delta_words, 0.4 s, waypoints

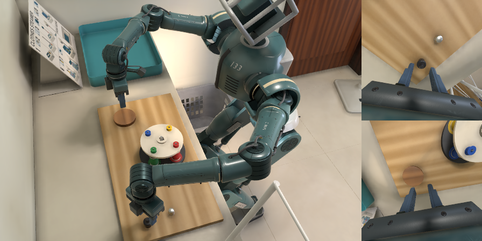R -218 891 918, -1 100 0, 32 0 -95, 31. L -101 969 498, 0 100 0, 74 0 -67, 40. Base. Camera 1045, 0 74 68, 100 0 0

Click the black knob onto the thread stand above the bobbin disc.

R right 0 L left 1 down 39 B500500500
